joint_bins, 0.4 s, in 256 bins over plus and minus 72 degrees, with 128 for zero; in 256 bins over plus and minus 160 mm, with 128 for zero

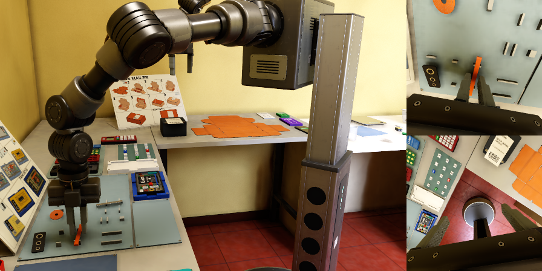R joints 128 -3 -133 95 -42 35 -173, 526 -43 335, 0 0 -100, 0 -100 0, 110. L joints 68 84 -115 78 -44 6 -139, 288 696 27, 0 0 -100, -73 -69 1, 16. Torso joints 833. Base. Camera -372 1175 476, 52 -81 -27, -84 -54 2

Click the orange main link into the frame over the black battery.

128 128 128 128 128 128 128 255 127 127 128 127 129 129 128 37 128 128 128 128
